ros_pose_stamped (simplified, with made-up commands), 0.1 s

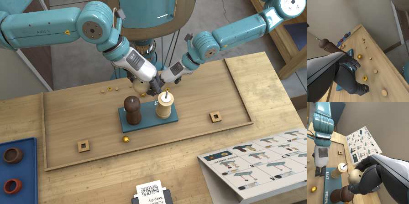R 433 -91 252, -1 0 -100, 70 71 -1, 40, tips 15 18 124, 24 73 125, 6 74 125. L 350 28 48, 1 -1 -100, -26 96 -2, 60, tips 15 -9 124, 24 -84 125, 7 -84 125. Base. Camera 735 -155 819, -39 13 -91, 24 97 4
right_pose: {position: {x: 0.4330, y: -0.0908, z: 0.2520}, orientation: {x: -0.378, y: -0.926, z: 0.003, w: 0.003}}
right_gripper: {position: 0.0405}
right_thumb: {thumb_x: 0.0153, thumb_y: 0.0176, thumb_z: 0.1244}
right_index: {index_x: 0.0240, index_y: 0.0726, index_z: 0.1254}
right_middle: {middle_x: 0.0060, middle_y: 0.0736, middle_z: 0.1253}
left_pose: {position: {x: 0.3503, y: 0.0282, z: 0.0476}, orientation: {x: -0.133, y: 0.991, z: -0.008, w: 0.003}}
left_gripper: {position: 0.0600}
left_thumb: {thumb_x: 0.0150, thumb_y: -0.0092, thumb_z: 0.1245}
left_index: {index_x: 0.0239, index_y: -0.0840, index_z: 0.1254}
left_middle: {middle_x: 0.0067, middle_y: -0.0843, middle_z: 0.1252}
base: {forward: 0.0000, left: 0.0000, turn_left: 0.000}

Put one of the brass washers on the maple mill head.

right_pose: {position: {x: 0.4545, y: -0.0418, z: 0.2521}, orientation: {x: -0.378, y: -0.926, z: 0.000, w: 0.001}}
right_gripper: {position: 0.0258}
right_thumb: {thumb_x: 0.0162, thumb_y: 0.0282, thumb_z: 0.1225}
right_index: {index_x: 0.0228, index_y: 0.0688, index_z: 0.1248}
right_middle: {middle_x: 0.0060, middle_y: 0.0673, middle_z: 0.1238}
left_pose: {position: {x: 0.3505, y: 0.0283, z: 0.0485}, orientation: {x: -0.134, y: 0.991, z: -0.008, w: 0.003}}
left_gripper: {position: 0.0602}
left_thumb: {thumb_x: 0.0152, thumb_y: -0.0088, thumb_z: 0.1244}
left_index: {index_x: 0.0239, index_y: -0.0835, index_z: 0.1253}
left_middle: {middle_x: 0.0067, middle_y: -0.0845, middle_z: 0.1252}
base: {forward: 0.0000, left: -0.0001, turn_left: 0.000}
